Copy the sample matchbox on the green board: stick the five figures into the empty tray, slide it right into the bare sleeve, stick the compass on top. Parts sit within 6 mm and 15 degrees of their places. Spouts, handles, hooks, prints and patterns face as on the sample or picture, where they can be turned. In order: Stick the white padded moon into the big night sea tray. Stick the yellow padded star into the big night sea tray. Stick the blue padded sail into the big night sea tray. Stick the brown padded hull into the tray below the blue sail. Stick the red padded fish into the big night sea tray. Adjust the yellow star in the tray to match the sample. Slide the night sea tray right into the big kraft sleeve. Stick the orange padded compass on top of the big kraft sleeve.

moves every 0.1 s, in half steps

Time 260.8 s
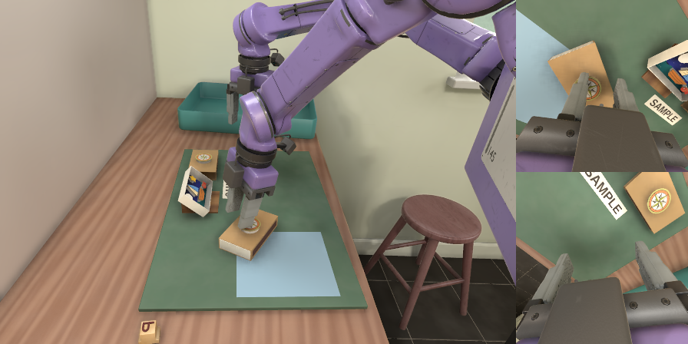C531 R500582441500600500410500545090e579517467 L496604383481598503446487583035e547495333

L496510502e494506500
L498512500500500502497e490508498
R500500500 L500512500
L500510498500500500497
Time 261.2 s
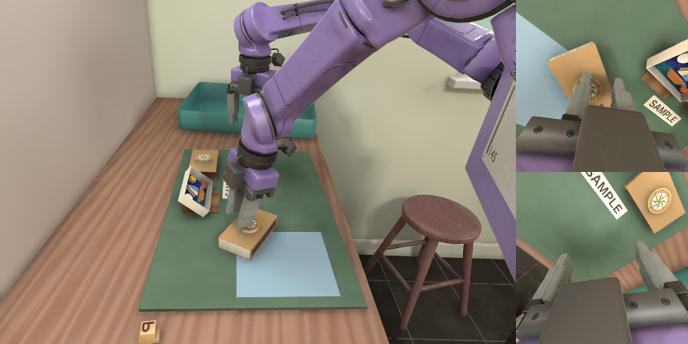C531 R500582441500600500410500545090e579517467 L496605383480598503446486583029e546495333

L500510500
L498510502500500500497
hold
L498510502500500500497
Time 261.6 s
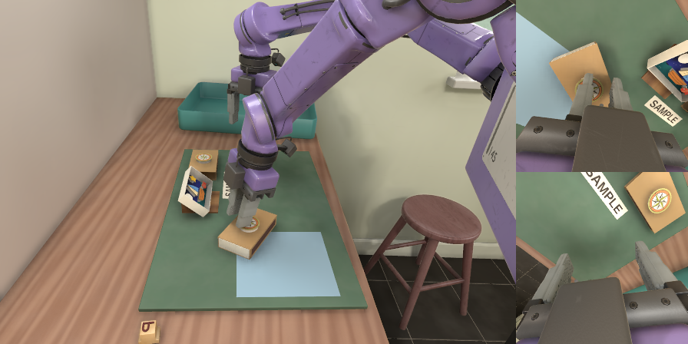C531 R500582441500600500410500545090e579517467 L496605383480598503446486583024e546496333

hold
L498508502502500500497
hold
hold
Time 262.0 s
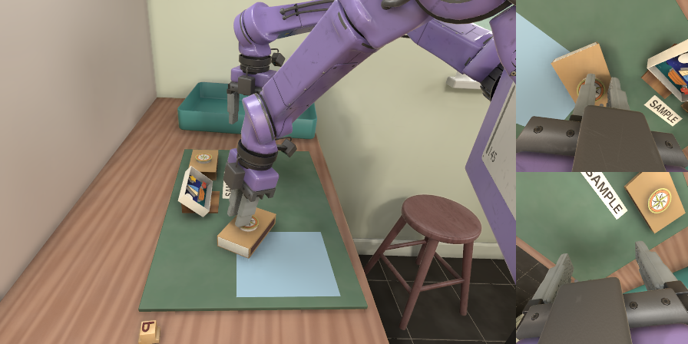C531 R500582441500600500410500545090e579517467 L496605383480598504446486583021e545496333

L498496500
L498480500
L500448500
L508418498
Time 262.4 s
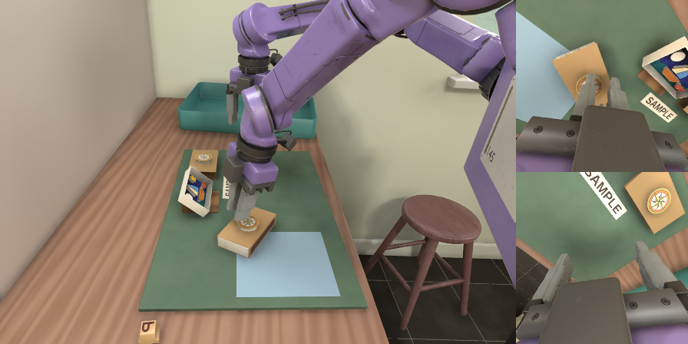C531 R500582441500600500410500545090e580517467 L495600384480598504446486583021e547494331

L528398493
L547398488500500500540
L553418486498500500540e546448460
L545446488498500498540e533464470
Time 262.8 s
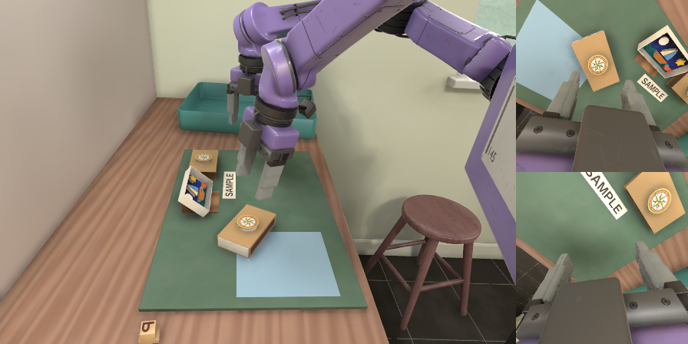C531 R500582441500600500410500545090e579517467 L503583382480598504446485583061e555483325

L526472493498500498533
hold
hold
hold
hold
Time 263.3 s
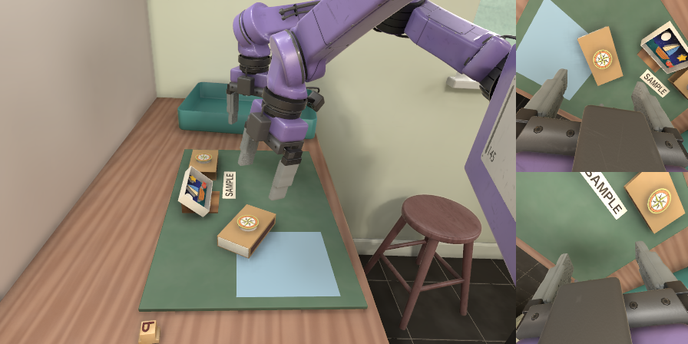C531 R500582441500600500410500545090e579517467 L505581381480598503446486583094e557481323

hold
hold
L494508502500500500460
L486518505500500500460
L469538511500500500460
